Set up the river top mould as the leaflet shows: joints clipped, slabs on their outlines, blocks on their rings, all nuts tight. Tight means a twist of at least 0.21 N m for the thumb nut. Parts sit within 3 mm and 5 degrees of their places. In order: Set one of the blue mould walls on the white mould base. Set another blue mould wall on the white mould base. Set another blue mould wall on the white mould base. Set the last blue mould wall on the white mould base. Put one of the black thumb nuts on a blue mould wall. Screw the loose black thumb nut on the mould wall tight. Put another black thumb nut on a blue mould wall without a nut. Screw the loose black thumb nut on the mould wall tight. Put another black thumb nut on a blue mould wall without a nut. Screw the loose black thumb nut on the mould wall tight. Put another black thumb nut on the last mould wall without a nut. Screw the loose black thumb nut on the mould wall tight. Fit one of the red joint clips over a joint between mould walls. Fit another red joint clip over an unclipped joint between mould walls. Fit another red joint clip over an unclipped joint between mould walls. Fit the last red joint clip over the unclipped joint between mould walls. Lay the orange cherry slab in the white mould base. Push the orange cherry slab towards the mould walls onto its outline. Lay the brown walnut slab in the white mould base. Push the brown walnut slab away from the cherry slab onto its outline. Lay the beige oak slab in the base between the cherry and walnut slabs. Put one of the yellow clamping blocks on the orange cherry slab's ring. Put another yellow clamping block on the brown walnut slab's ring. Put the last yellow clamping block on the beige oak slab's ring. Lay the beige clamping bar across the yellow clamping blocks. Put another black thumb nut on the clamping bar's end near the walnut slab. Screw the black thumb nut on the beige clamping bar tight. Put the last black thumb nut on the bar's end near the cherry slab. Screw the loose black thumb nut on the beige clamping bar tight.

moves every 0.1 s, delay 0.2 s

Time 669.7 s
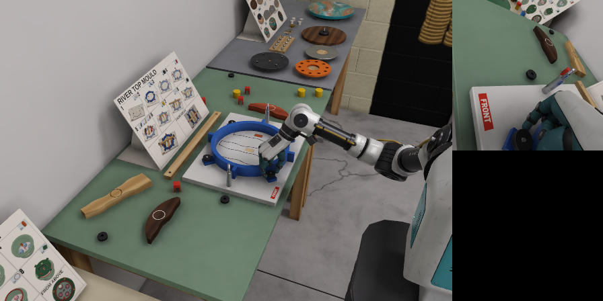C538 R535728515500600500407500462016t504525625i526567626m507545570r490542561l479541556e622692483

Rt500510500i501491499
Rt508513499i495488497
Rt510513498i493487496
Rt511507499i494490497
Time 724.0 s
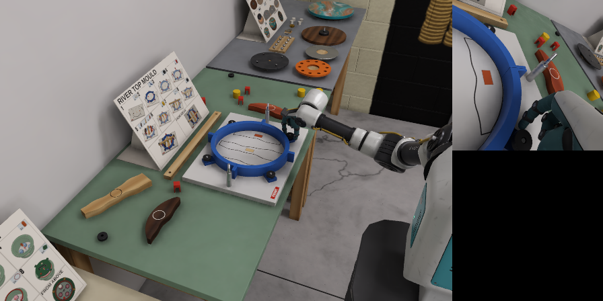C538 R559727571501600500463500593013t500526625i530565626m507545569r490541563l479540556e622687488

Rt509513499i493487497
Rt511508500
Ri493490497
Rt511507499i494491496
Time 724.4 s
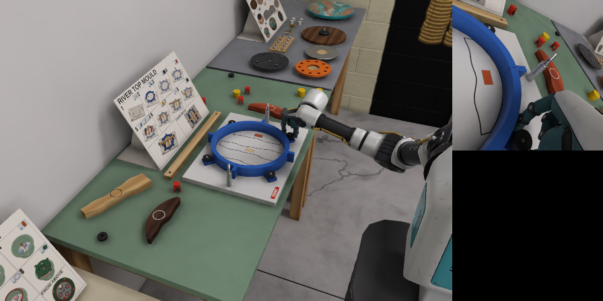C538 R559727571501600500463500593004t501533625i530559626m507545569r490541563l479540556e622687488

Rt511507498i493491496
Rt513508498i493491496
Rt513509497i492490496
Rt513511497i493490496
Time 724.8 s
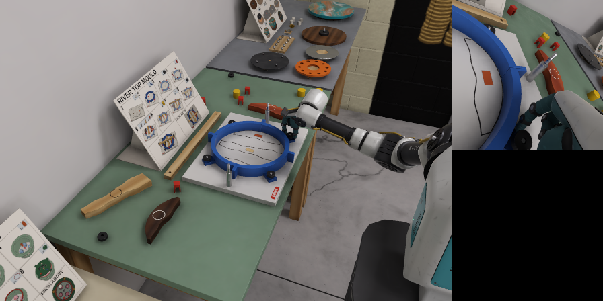C538 R559727571500600500463500593008t504530624i525562626m507545569r490541563l479540556e622687488

Rt512512496i494488496
Rt511514496
R500498498t506500500i497500500
Rt503498500i499502500
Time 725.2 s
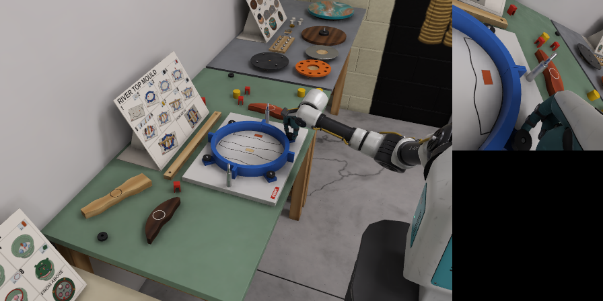C538 R559727571501600500463500593013t514527625i516565626m507545569r490541563l479540556e622687488

Rt502496500i499504500
Rt500497499i501503499
Rt492499499i507501499
Rt485503500i514497500
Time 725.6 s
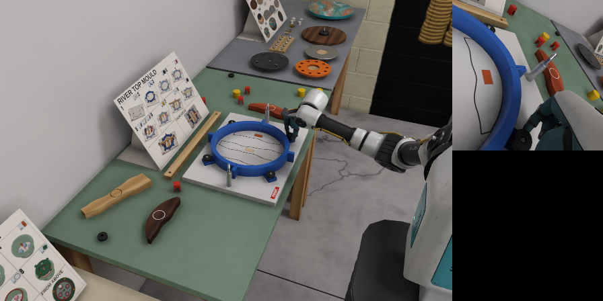C538 R559727571500600500463500593019t516523624i516569626m507545569r490541563l479540556e622687488

Rt483507500i515493500
Rt489509500i510492500
Rt499511500i502491499
Rt507512499i495488497
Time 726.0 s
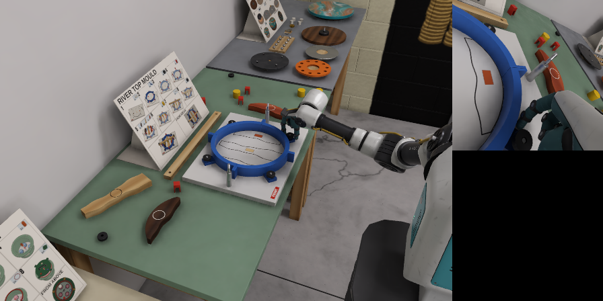C538 R559727571501600500463500593010t499528624i531563626m507545569r490541563l479540556e622687488

Rt510512498i492487496
Rt511507499i493490497
hold
Rt512507499i494490496
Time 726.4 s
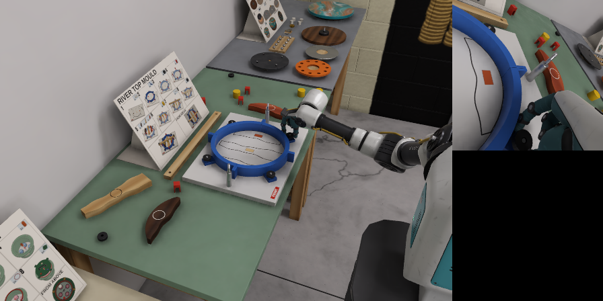C538 R559727571500600500463500593004t501534624i529560626m507545569r490541563l479540556e622687488

Rt512508498i493490496
Rt512509498i492490496
Rt512510497i492489496
Rt511511496i493488496
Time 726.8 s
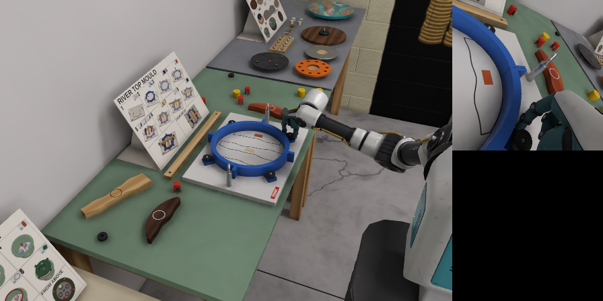C538 R559727571500600500463500593009t507529625i525563626m507545569r490541563l479540556e622687488

Rt510513496i495487496
Rt509513496i498487496
Rt503499500i498501500
Rt502496500i499504500
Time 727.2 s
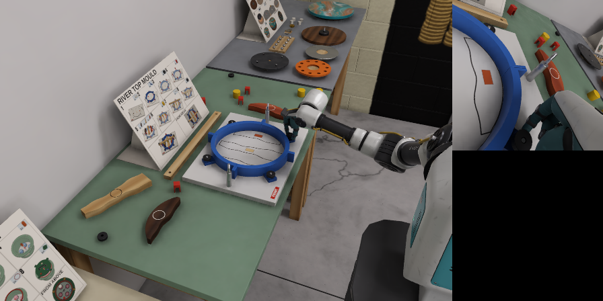C538 R559727571501600500463500593013t515527625i515565626m507545569r490541563l479540556e622687488

Rt500496500i499504500
Rt495497500i505502500
Rt487501500i511499500
Rt483506500i516494500
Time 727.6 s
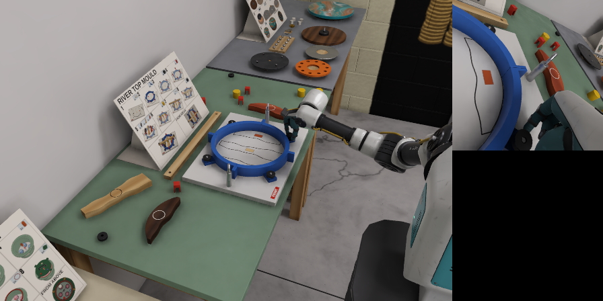C538 R559727570500600500463500593018t516523625i516569626m507545569r490541563l479540556e622687488

Rt485508499i513493499
Rt495509499i505491499
Rt504511499i497489498
Rt510513499i493487497
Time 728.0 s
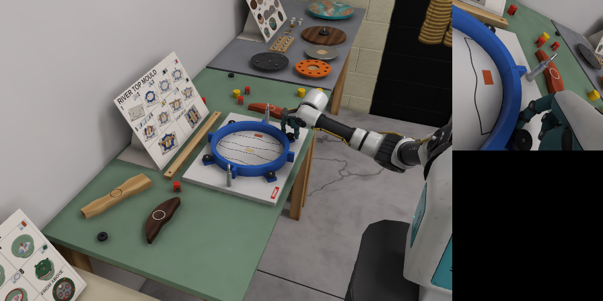C538 R559727571501600500463500593008t498530624i532562625m507545569r490541563l479540556e622687488

Rt511508500i493490497
hold
Rt511507499i494491497
Rt511507498i493491496
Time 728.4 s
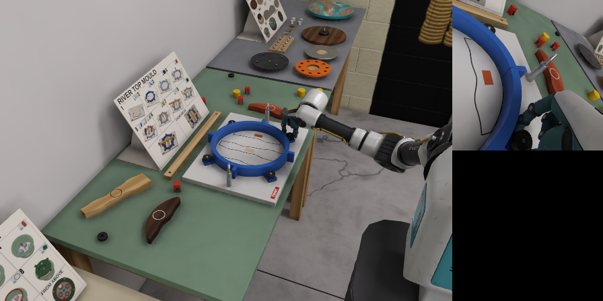C538 R559727571500600500463500593004t502533625i529559626m507545569r490541563l479540556e622687488

Rt512508498i492491496
Rt513509497i493490496
Rt513511497i494489496
Rt512512496i495488496
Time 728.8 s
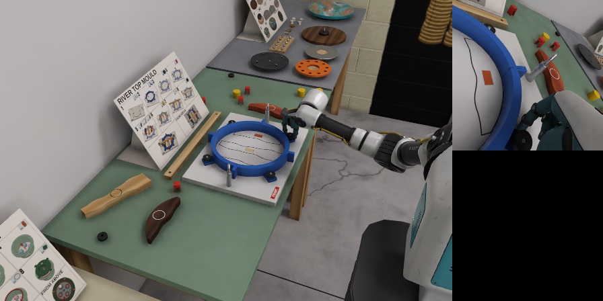C538 R559727571500600500463500593010t507529625i522563626m507545569r490541563l479540556e622687488

hold
Rt504500499i497501499
Rt502497500i498503500
Rt502496500i499505500
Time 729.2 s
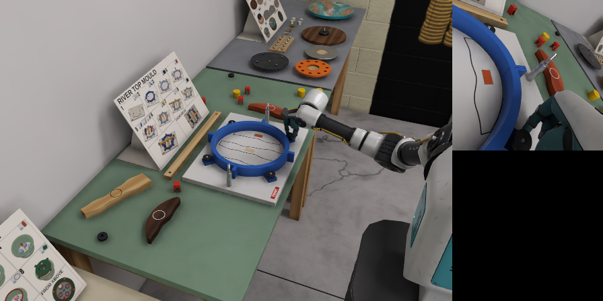C538 R559727571501600500463500593014t515526625i516565626m507545569r490541563l479540556e622687488

Rt498497500i502503500
Rt490499500i508501500
Rt484504500i514496500
Rt484508500i515492500
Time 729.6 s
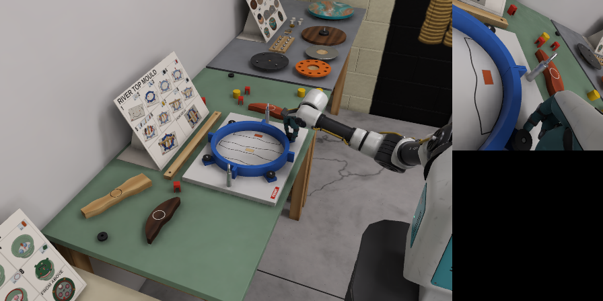C538 R559727571501600500463500593019t510523625i520569626m507545569r490541563l479540556e622687488

Rt491509499i509491499
Rt501511499i500490498
Rt508512499i494488497
Rt510512499i493488497
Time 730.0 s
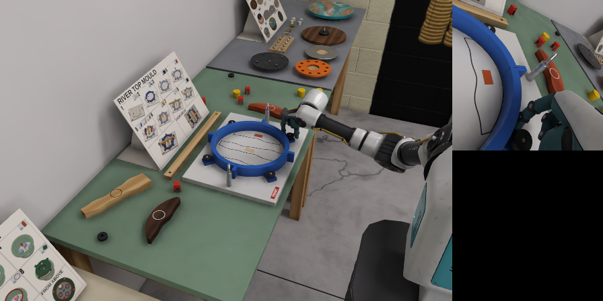C538 R559727571501600500463500593005t499532624i532560625m507545569r490541563l479540556e622687488

Rt511507500i494490498
Rt511507499i494491497
Rt512507498i493491496
Rt512508498i492491496
